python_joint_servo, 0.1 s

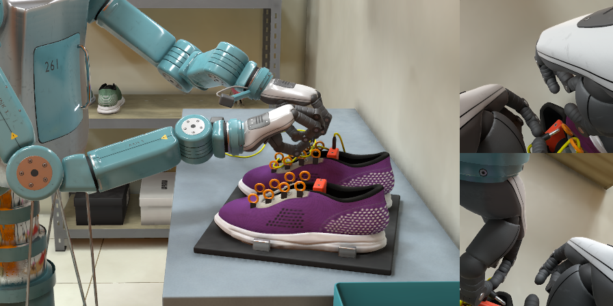R joints 33 9 -33 87 -42 -20 82, 664 -47 148, 74 44 -50, 61 -14 78, 8, tips 18 31 106, 18 64 108, 6 44 74. L joints 61 5 -59 81 -7 -73 60, 656 9 134, 43 4 -90, -90 1 -43, 0, tips 18 -36 107, 21 -53 108, 6 -45 62. Torso joints 285. Base. Camera 839 -1374 555, -23 92 -31, 97 25 1
right.servo_j([0.580, 0.154, -0.571, 1.517, -0.724, -0.344, 1.428])
right.gripper.move(0.008)
right.move_thumb(0.018, 0.031, 0.106)
right.move_index(0.018, 0.064, 0.108)
right.move_middle(0.006, 0.044, 0.074)
left.servo_j([1.060, 0.091, -1.031, 1.421, -0.121, -1.275, 1.040])
left.gripper.move(0.000)
left.move_thumb(0.018, -0.036, 0.107)
left.move_index(0.021, -0.053, 0.108)
left.move_middle(0.006, -0.045, 0.062)
torso.move(0.285)
base.move(0.000, 0.000, 0.000)

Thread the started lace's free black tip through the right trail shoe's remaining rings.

right.servo_j([0.504, 0.004, -0.361, 1.432, -0.910, -0.099, 1.515])
right.move_index(0.018, 0.063, 0.108)
left.servo_j([1.083, 0.052, -1.098, 1.366, -0.221, -1.324, 1.024])
left.move_thumb(0.020, -0.044, 0.102)
left.move_index(0.021, -0.044, 0.102)
left.move_middle(0.006, -0.045, 0.063)
